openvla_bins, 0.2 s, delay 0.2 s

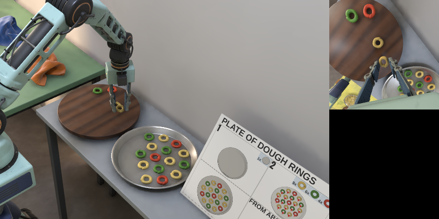R -166 -15 1605, -6 77 64, 97 -11 23, 33. Base. Camera 1110, 6 -77 -64

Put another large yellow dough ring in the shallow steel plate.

144 148 110 128 118 120 58 128 128 128
